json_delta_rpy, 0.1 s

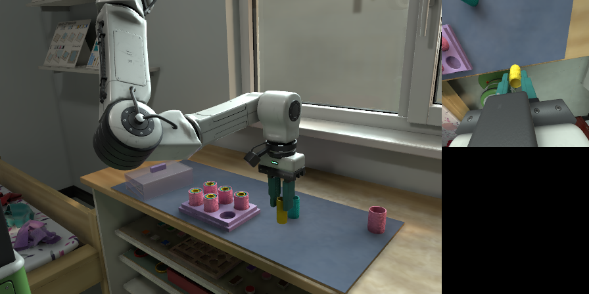R 488 -292 148, 0 -1 -100, 0 -100 1, 25. Base. Camera -179 -735 549, 69 65 -31, 67 -74 -5

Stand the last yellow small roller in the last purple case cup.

{"arm": {"position": {"x": 3.8, "y": 24.0, "z": 0.4}, "grip": 0.22}}
